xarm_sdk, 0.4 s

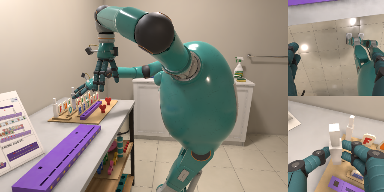R 658 47 156, 67 49 -55, 59 -81 0, 15, tips 0 -16 145, 12 16 147, -12 16 147. L 272 354 325, 0 0 -100, 0 -100 0, 126, tips 0 75 145, 12 -74 147, -12 -74 147. Base. Camera -80 1031 488, 29 -92 -27, -95 -30 0
right.set_servo_cartesian([658.1, 46.6, 156.0, -179.7, -56.5, 35.8])
right.set_gripper_position(103)
right.move_thumb(0.0, -16.4, 145.4)
right.move_index(11.5, 15.8, 146.6)
right.move_middle(-11.5, 16.1, 146.8)
left.set_servo_cartesian([272.3, 354.1, 325.1, 180.0, 0.0, 0.1])
left.set_gripper_position(850)
left.move_thumb(0.0, 75.1, 145.4)
left.move_index(11.5, -74.0, 146.5)
left.move_middle(-11.5, -74.0, 146.5)
base.move(0.0, 0.0, 0.0)

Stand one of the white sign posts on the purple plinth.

right.set_gripper_position(3)
right.move_thumb(0.0, -6.0, 141.3)
right.move_index(11.5, 7.6, 143.8)
right.move_middle(-11.5, 7.8, 143.9)
left.set_servo_cartesian([272.3, 354.0, 325.2, 180.0, 0.0, 0.1])
base.move(-1.0, 8.1, 2.1)
